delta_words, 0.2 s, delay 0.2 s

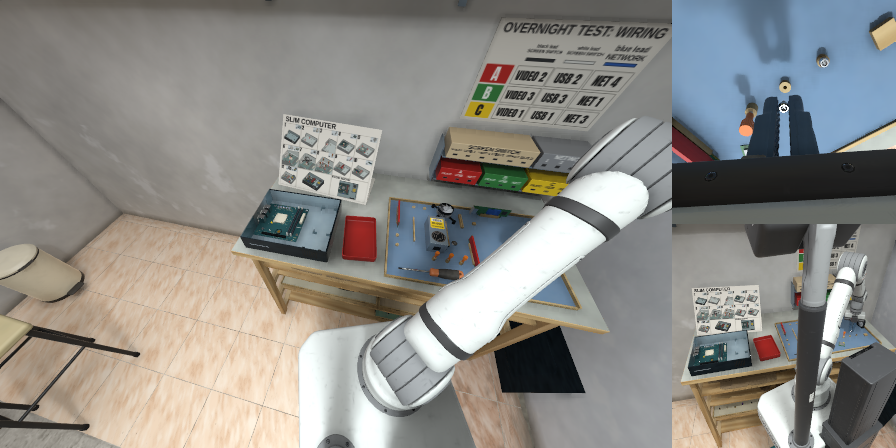R 605 623 378, 0 100 -1, 74 0 -67, 8. Base. Camera 1536, 0 76 64, 100 0 0

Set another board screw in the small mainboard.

R left 62 up 37 away 11 ccw 8 close 8 B500500500
